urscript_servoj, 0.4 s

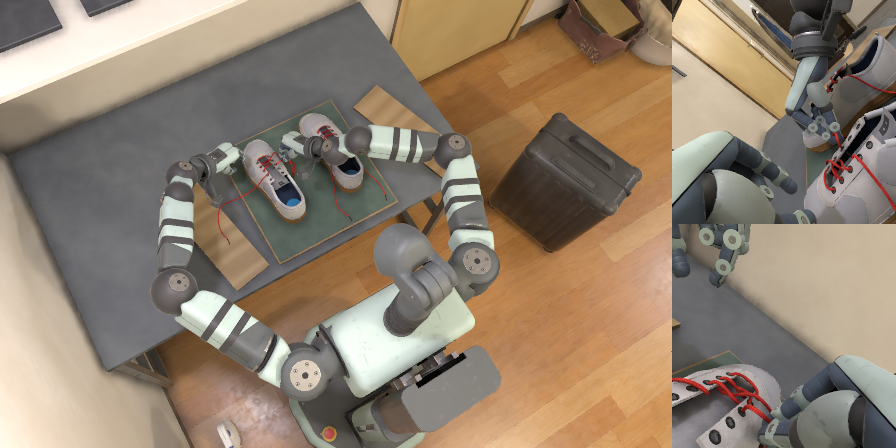R joints 86 33 93 94 43 27 -46, 604 -32 863, 11 36 -92, 97 14 18, 0, tips 11 33 106, 15 39 104, 5 37 55, -8 35 50. L joints 109 34 59 73 14 -39 -89, 613 92 923, 7 -29 -95, -33 90 -30, 9, tips 12 -24 104, 13 -54 105, 5 -37 62, -8 -34 55. Torso joints 639. Base. Camera -30 280 2260, 27 -23 -94, -51 -86 6
servoj([1.4979, 0.5766, 1.6187, 1.6438, 0.7528, 0.4660, -0.7960]) # right
rq_move(255) # right
set_thumb([0.011, 0.033, 0.106]) # right
set_index([0.015, 0.039, 0.104]) # right
set_middle([0.005, 0.037, 0.055]) # right
set_ring([-0.008, 0.035, 0.050]) # right
servoj([1.9013, 0.5868, 1.0232, 1.2723, 0.2485, -0.6819, -1.5510]) # left
rq_move(227) # left
set_thumb([0.012, -0.024, 0.104]) # left
set_index([0.013, -0.054, 0.105]) # left
set_middle([0.005, -0.037, 0.062]) # left
set_ring([-0.008, -0.034, 0.055]) # left
set_torso([0.639])
set_base([0.000, 0.000, 0.0000])

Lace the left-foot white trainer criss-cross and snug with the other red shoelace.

servoj([1.4930, 0.6052, 1.5807, 1.5909, 0.6138, 0.3140, -1.0315]) # right
set_thumb([0.013, 0.043, 0.103]) # right
set_index([0.015, 0.032, 0.102]) # right
servoj([1.9013, 0.5862, 1.0231, 1.2715, 0.2488, -0.6823, -1.5507]) # left
rq_move(255) # left
set_thumb([0.012, -0.031, 0.104]) # left
set_index([0.013, -0.047, 0.105]) # left
set_ring([-0.008, -0.034, 0.056]) # left
